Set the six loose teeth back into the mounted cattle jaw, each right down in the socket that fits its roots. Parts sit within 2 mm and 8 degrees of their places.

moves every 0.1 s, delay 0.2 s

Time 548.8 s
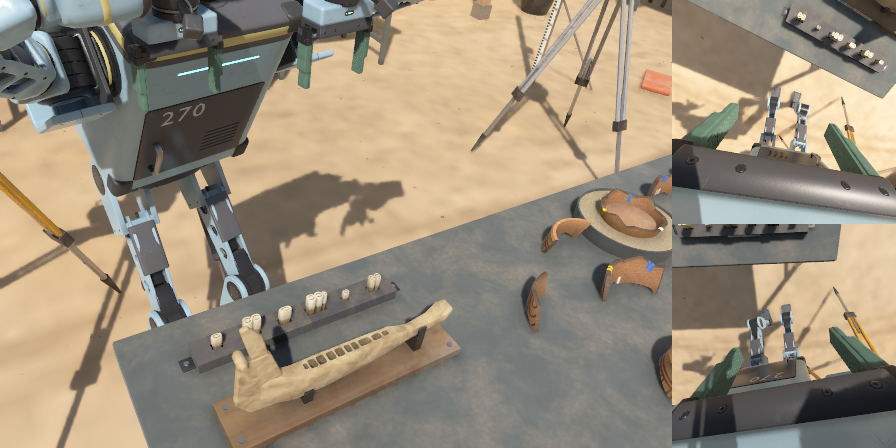C539 R449605451501600500426500432110e398566397 L508599475500600499427500432110e557565531

hold
B500500495
B500500482
B500500465
B500500449
B500500438
B500500434
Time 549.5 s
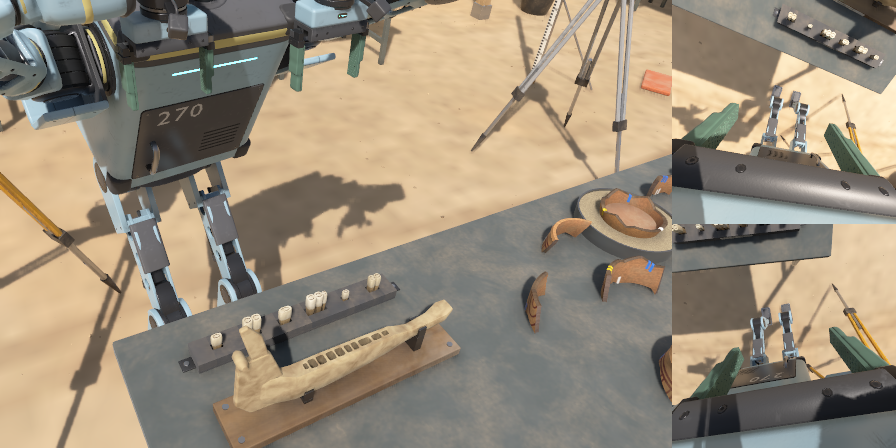C539 R446605450501600500423500436110e392566399 L506599471500600499423500436110e557565525

B500500435
B500500441
B500500452
B500500468
B500500486
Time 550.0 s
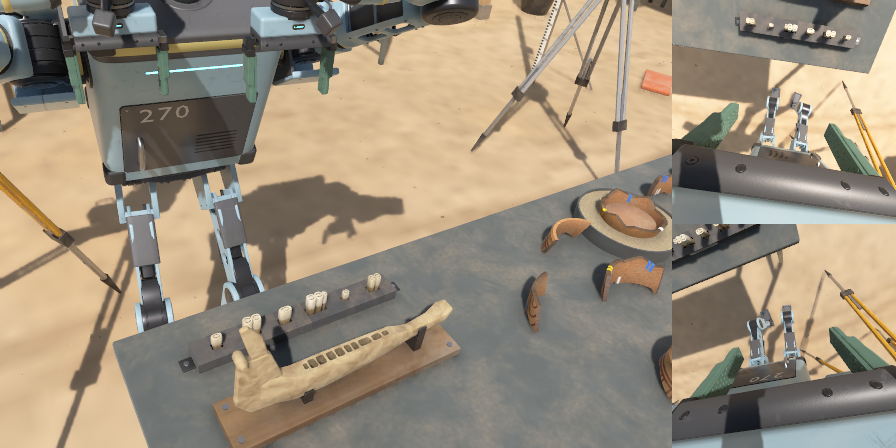C539 R427605449501600500410500457110e364566411 L490599454500600499410500457110e554565496

hold
hold
hold
hold
L503503495500499500460
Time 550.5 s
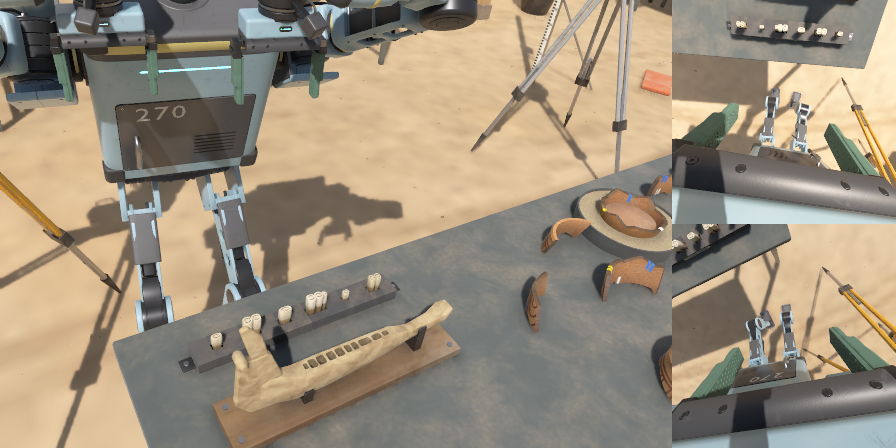C539 R424605449501600500408500461110e358566415 L487599452500600499408500461110e552565489

L508508489500497500460
L515517481500489500460
L520524474500479500460
L522531470500469500462
L522536470500463500500
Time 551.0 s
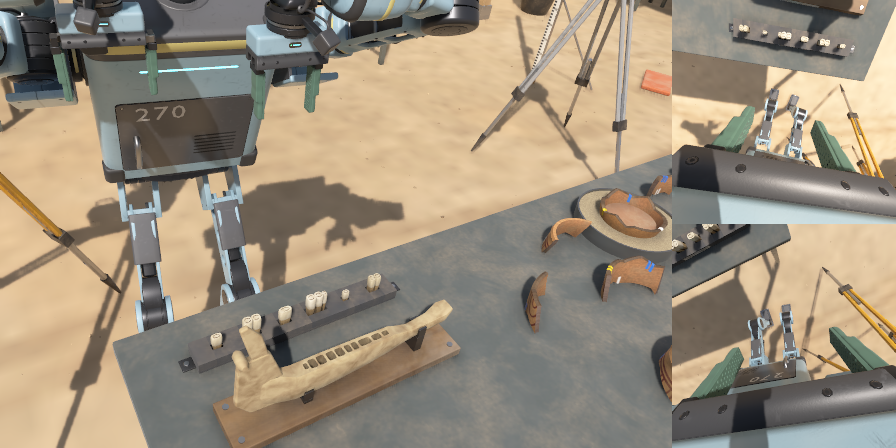C539 R424605449501600500408500461110e358566415 L492604446500600499413500450066e553568488

L520540473500461499500e506513498
L518543476500461499500e503510497
L516545479500461500500
L514546481499460500500
L512548484499460500500
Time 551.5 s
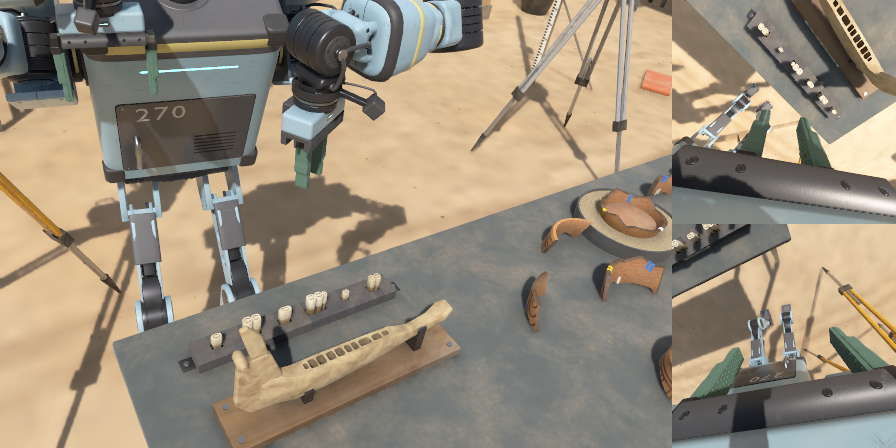C539 R424605449501600500408500461110e358566415 L503625431500600500465501406035e556575487

L510549487500461500500
L508551490500462500500e500518492
L506551492500465499500e500517493
L500500500500500500500
hold
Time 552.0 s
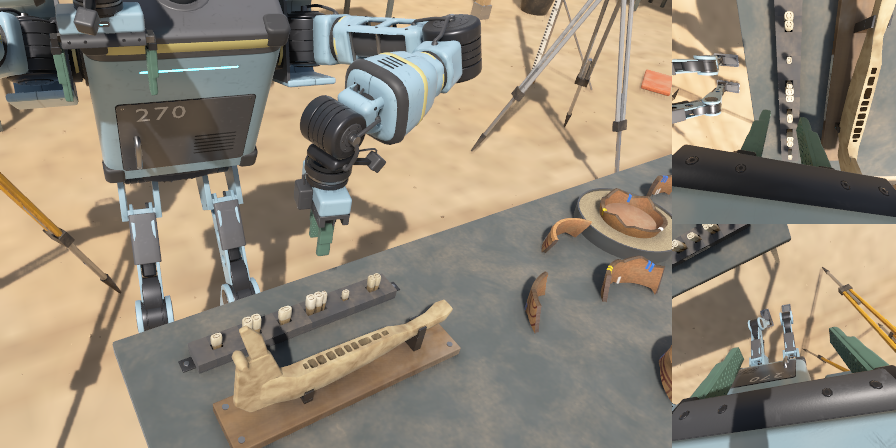C539 R424605449501600500408500461110e358566415 L509652424500600500536500407035e558585483

hold
hold
hold
R500500498 L500501500
R496500494 L500505500500499500500
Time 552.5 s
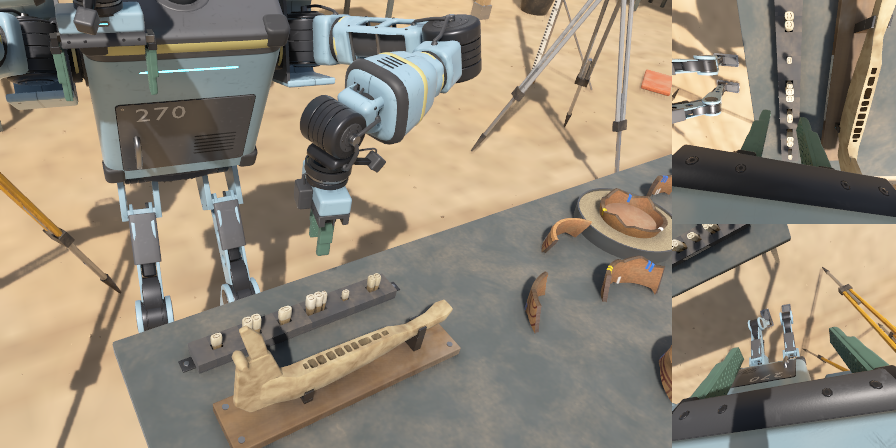C539 R424605449501600500408500461110e358567415 L509649425500600500529500404035e558585483

R492500488 L501511498500496500500
R488500478 L503522496500490500500
R485500470 L503532496500485500500
R483500467e477516502 L503537497500485500500
R483500469e478513504 L502535498500488499500
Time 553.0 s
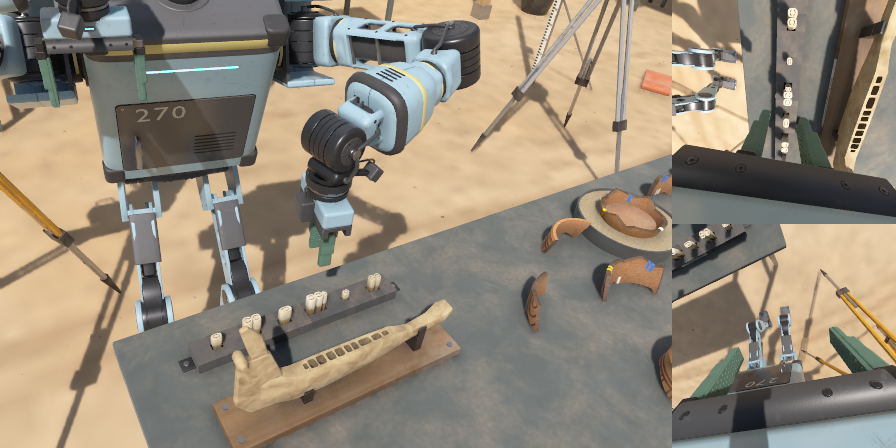C539 R420605442501600500408500461110e353570414 L510656423500600500539500408035e558588482

R486500475 L501526499500493499500
R490500483 L500516500
R495500491 L501507500
L500502500
hold
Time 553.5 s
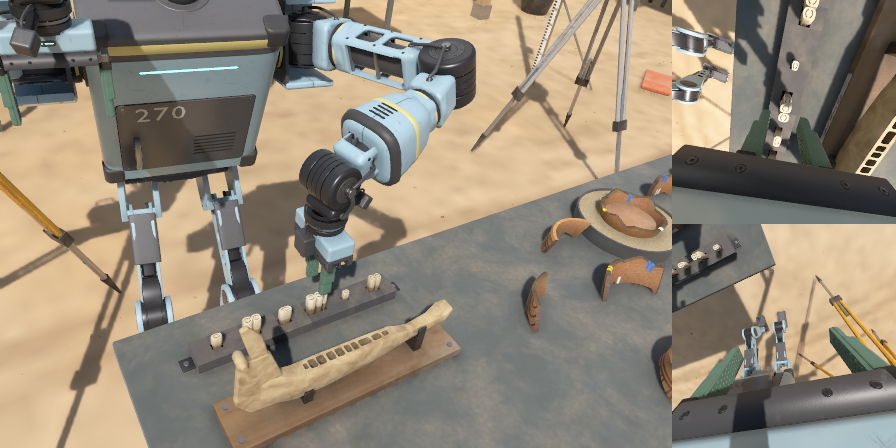C539 R413605429501600500408501461110e344577415 L511670423500600501552500415035e558595480

L500500500
L500502500
L501512499e499504498
L501522499e498507497
L501525500
L500522500
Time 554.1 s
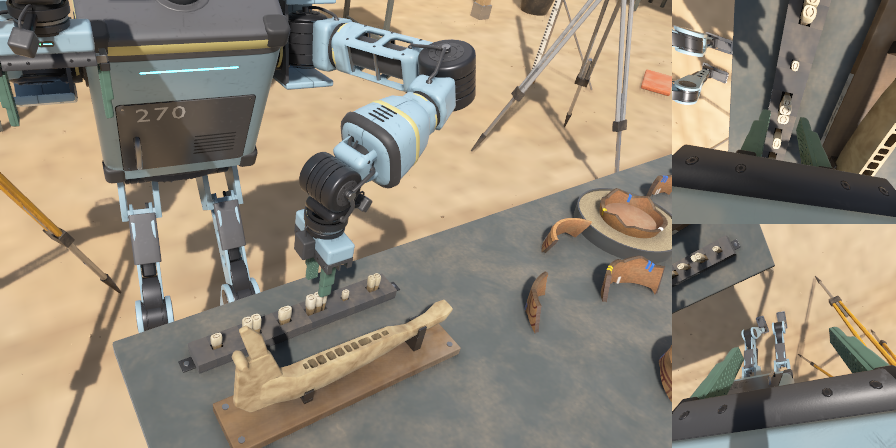C539 R413605429500600500408500461110e343577415 L511672422500600500552500415035e558596479

L500515501
hold
L500500500
hold
L500500500500500501465
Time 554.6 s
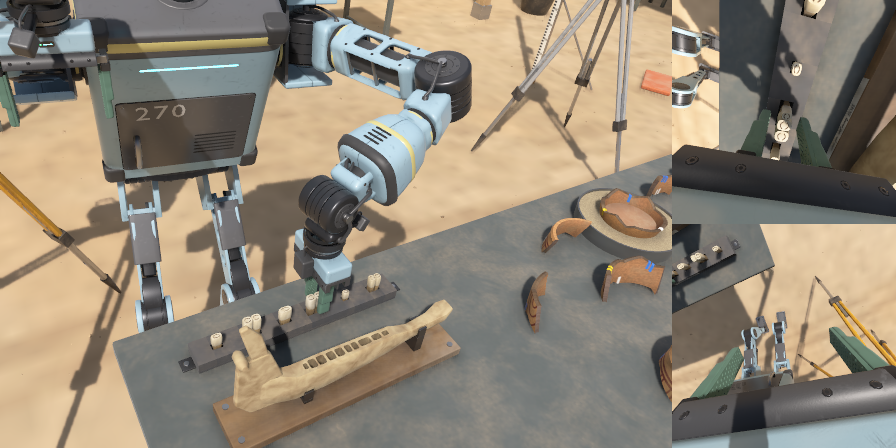C539 R413605429500600500408500461110e343577415 L511681422501600500552500415035e557600478

hold
L500500500500500500500
hold
L500499500
L500493500
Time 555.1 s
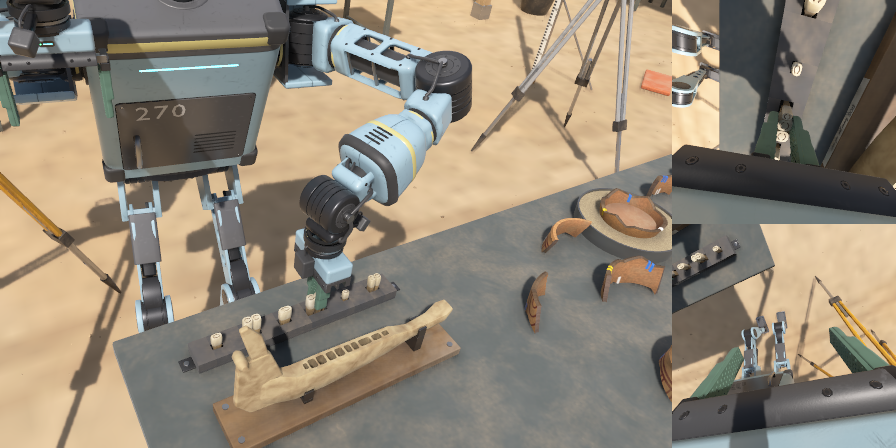C539 R413605429500600500408500461110e343577415 L511681422500600500552500415016e557601478

L500484499500501500500
L500473497500509500500
L499465495500518500500
L498469493500529500500e497486499
L497476491500537500500e495488497
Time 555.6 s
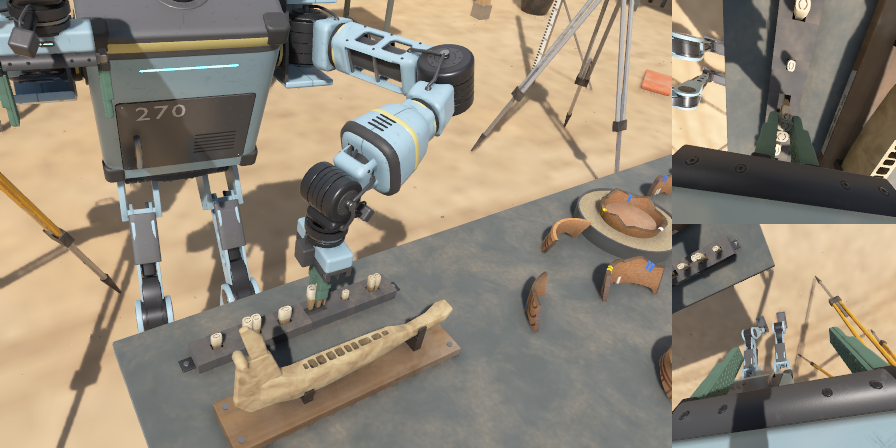C539 R413605429500600500408500461110e343577415 L511675422500600500547500412016e557598479

L497482489500541500500e495495496
L497482487499541501500e495496496
L498486487500541501500e493499493
L497486485500542500500e491497492
L497487484500542500500
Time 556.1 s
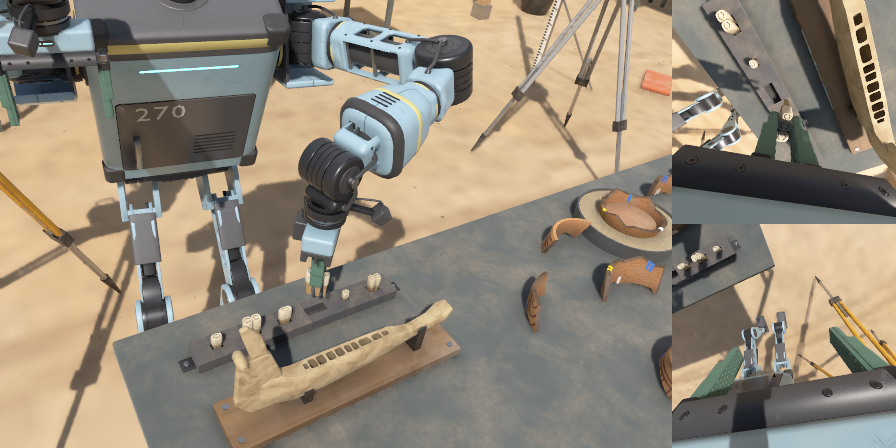C539 R413605429500600500408500461110e343577415 L510661416500600500476500403016e555593477

L497487482499542500500
L497491483500542500500
L498491482500542500500e488500490
L498491481500541501500e487501489
L498491480499541501500e487502489
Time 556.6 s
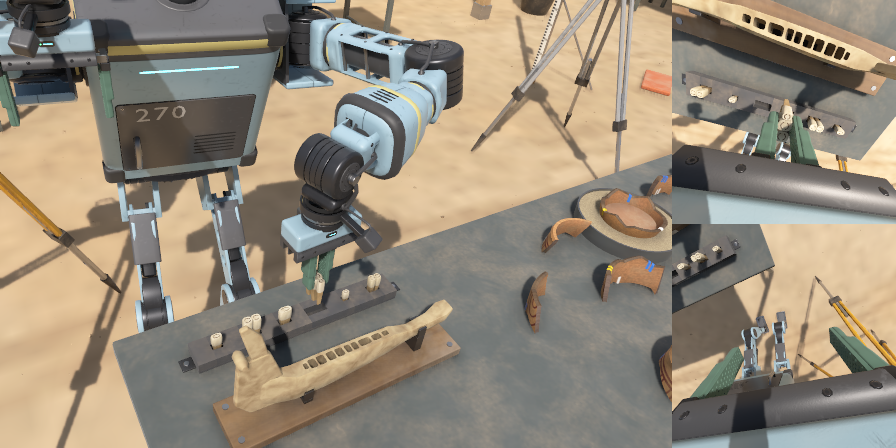C539 R413605429500600500408500461110e343577415 L509655408500600500419500441016e550593472

L499494480499542500500e486502489
L499495480499542500500e485502489
L499496480500542500500e483504488
L501498479500542500500e482505488
L502500479500542500500e482506489
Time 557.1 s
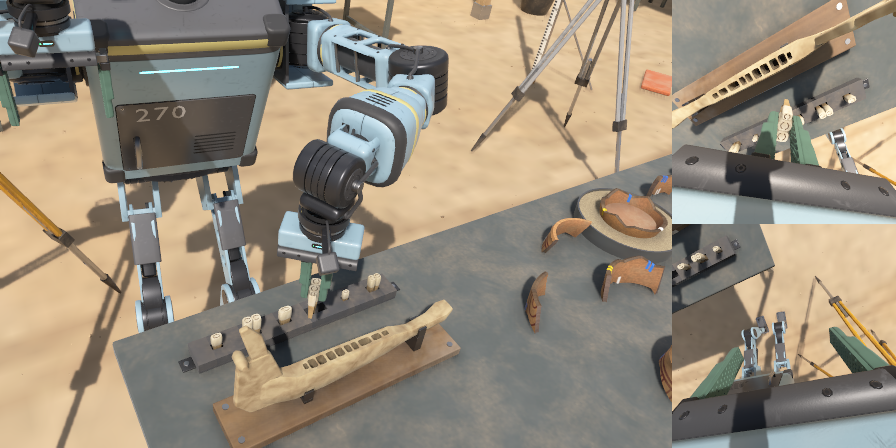C539 R413605429500600500408500461110e343577415 L508650397499600500402499521016e543594466

L502502478499541500500e481506489
L504510476499535500500
L506516475499528500500
L505520484500517500500
L503518493
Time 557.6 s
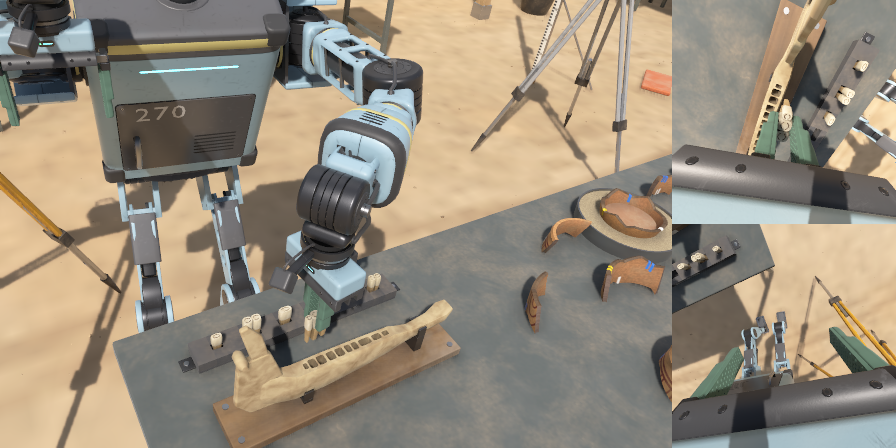C539 R413605429500600499408500461110e343577415 L510652384499600500439499580016e533598459

L502511498
hold
hold
hold
L499501500
L498503500
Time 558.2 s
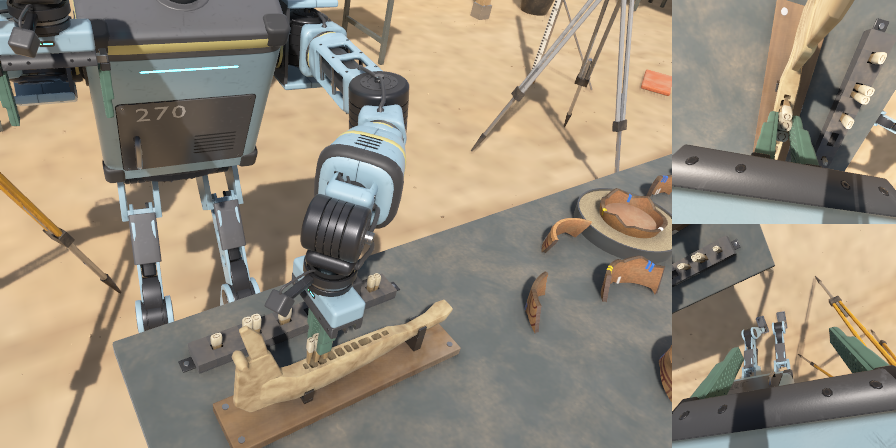C539 R413605429500600500408500461110e343577415 L511659381499600500448500585016e528603457

L497504500
L498505500
L499506500
L500506500
L500505500
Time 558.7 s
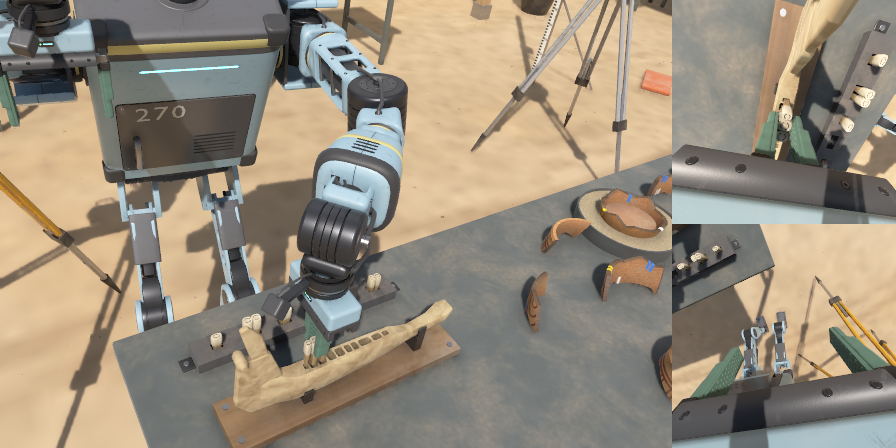C539 R413605429500600500408500461110e343577415 L510660381499600500448500585016e527604456

L500505500
L500506500
L500506500
L500506500
L500506500
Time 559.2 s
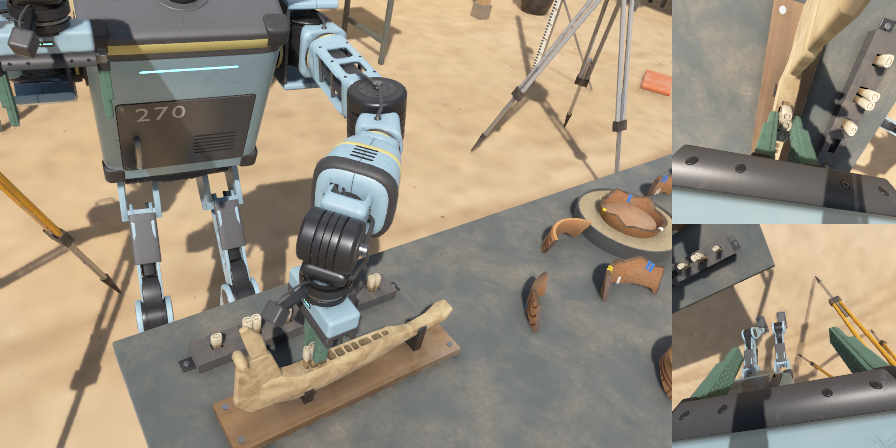C539 R413605429500600500408500461110e343577415 L510664381499600500448500585016e527605456

L500506500
L500505500
L500505500
L500506500
L500506500
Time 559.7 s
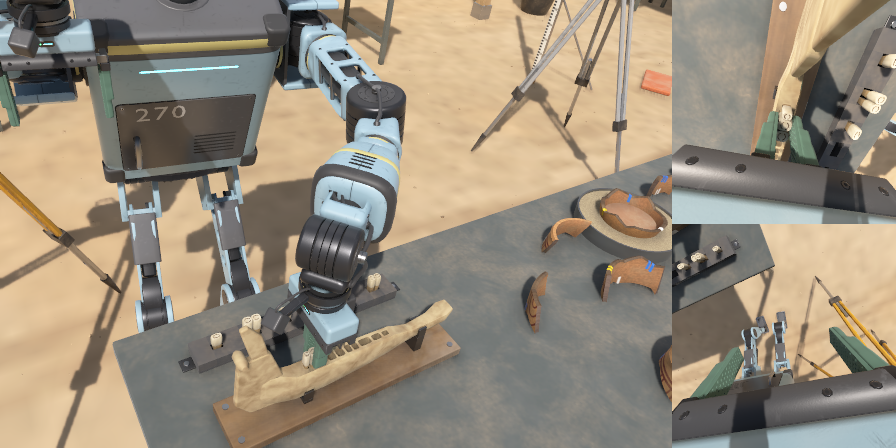C539 R413605429500600500408500461110e343577415 L510666381500600500448500585016e527607456

L500505500
L500506500
L500500500
hold
hold
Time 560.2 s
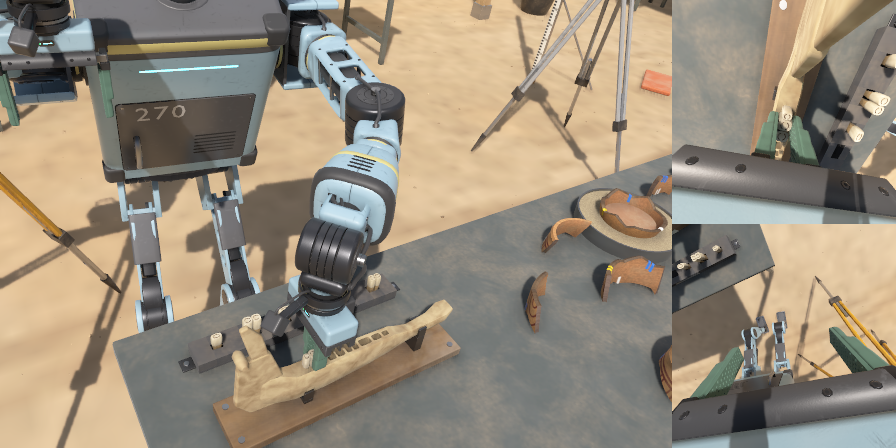C539 R413605429500600499408500461110e343577415 L510668381500600500448500585016e527608456

hold
hold
hold
L500500500500500500516
hold
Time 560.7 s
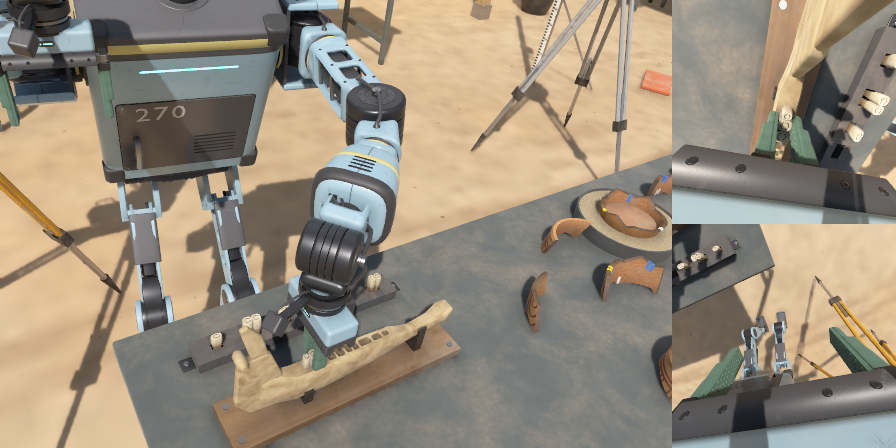C539 R413605429500600500408500461110e343577415 L510668381500600500448500585016e527608456

L500500500
hold
L500497500
L500490500
L496482505
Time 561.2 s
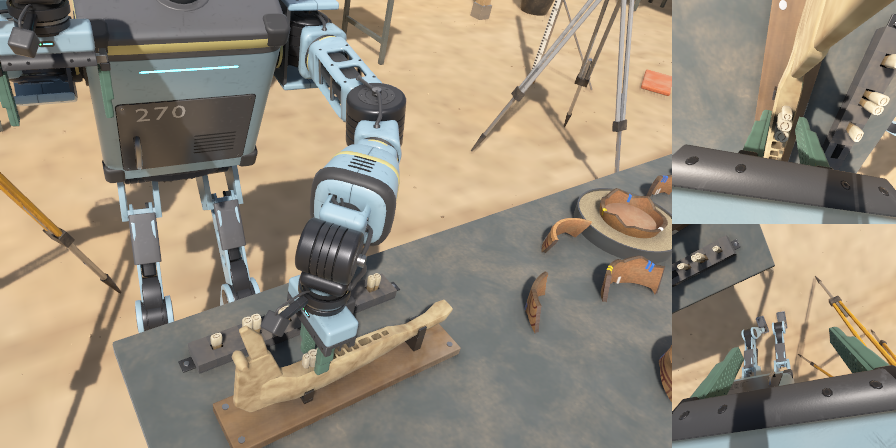C539 R413605429500600500408500461110e343577415 L510668381500600500448500585032e527608456

L489474514
L480475525
L472484534e522486511
L465497538e517492509
L462507537e510497506
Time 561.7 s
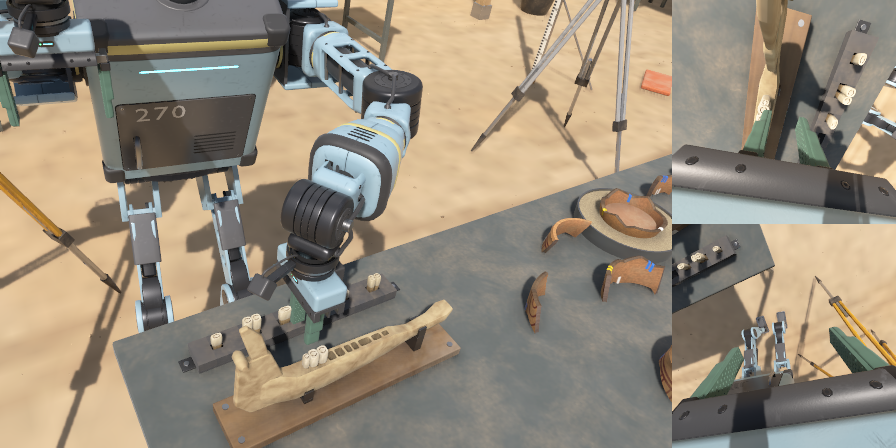C539 R413605429500600500408500461110e343577415 L504657389500600500448500585032e533602459

L465518533
L471528526
L480532518
L489525509500501500500
L496516503
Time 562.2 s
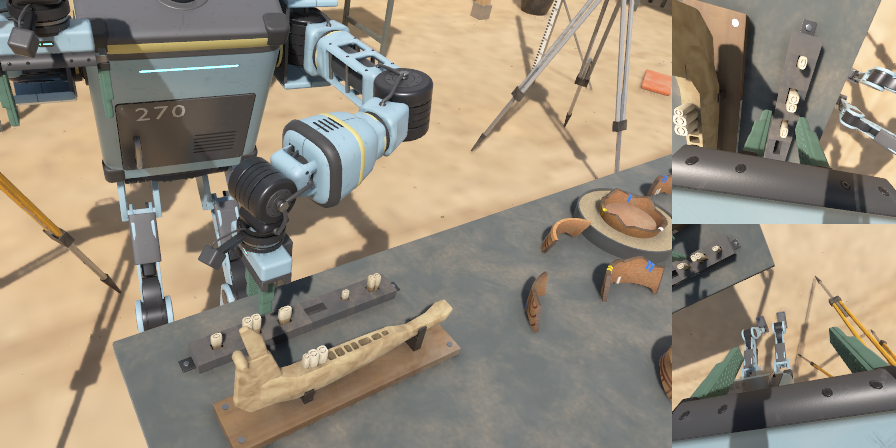C539 R413605429500600500408500461110e343577415 L487664404500600500448500585032e538603462

L499507501500500500500
hold
hold
L500510500
L500519499
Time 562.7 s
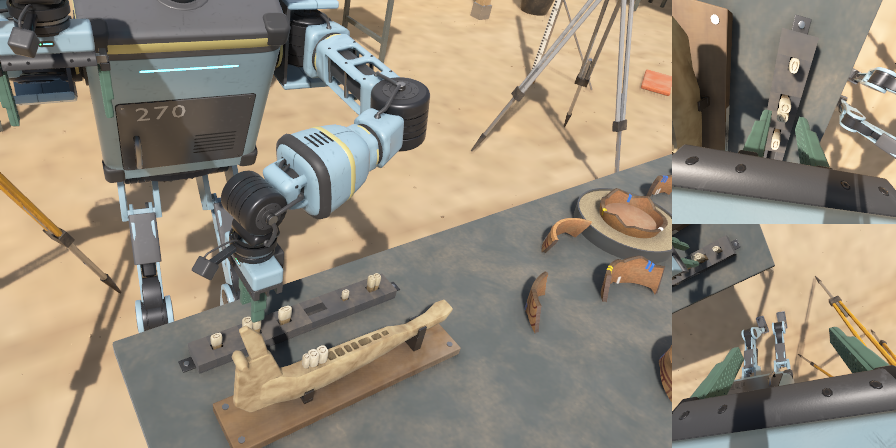C539 R413605429500600500408500461110e343577415 L484672406500600500448500585032e537607461

L500523500
L500519500e498507499
L500511500
hold
L500500500
